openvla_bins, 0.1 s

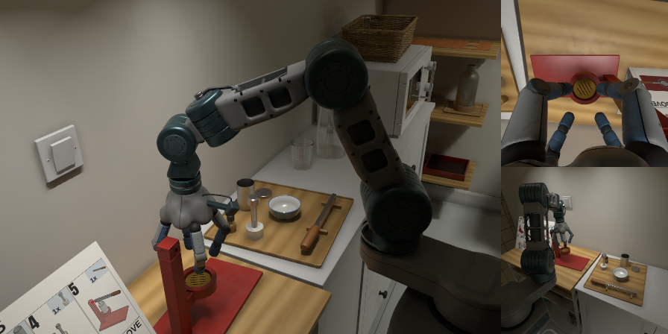R -116 179 913, 4 89 46, -94 19 -29, 61, tips 0 -40 158, 40 0 157, 0 40 157, -40 0 158. Camera 740, -4 -89 -46

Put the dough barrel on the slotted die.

130 123 136 134 124 138 115 128 128 128 128 128 128 128 128 128 128 128 128
